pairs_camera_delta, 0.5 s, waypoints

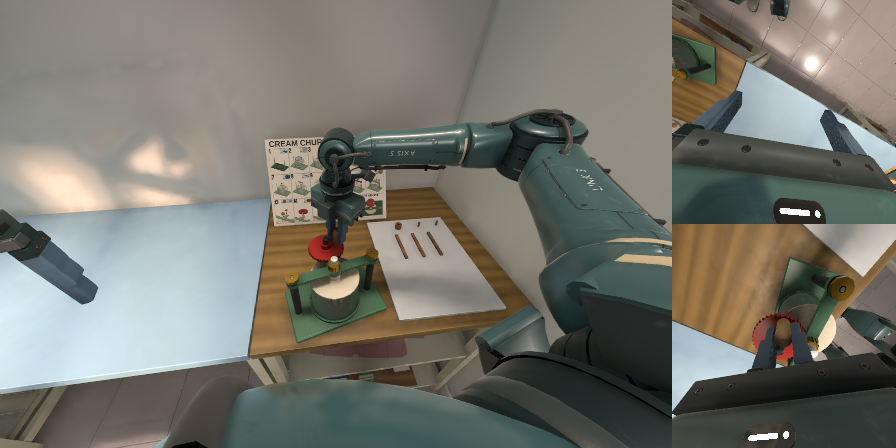R 2 27 531, 0 76 65, 77 42 -48, 20. L -323 86 218, 0 75 66, -91 27 -31, 110. Base. Camera 1409, 0 -75 -66

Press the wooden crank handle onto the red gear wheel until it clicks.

R: position x=+0 y=-1 z=-2 grip=+15 | L: position x=+0 y=+1 z=+0 | base forward=+0 left=+0 turn_left=+0.0
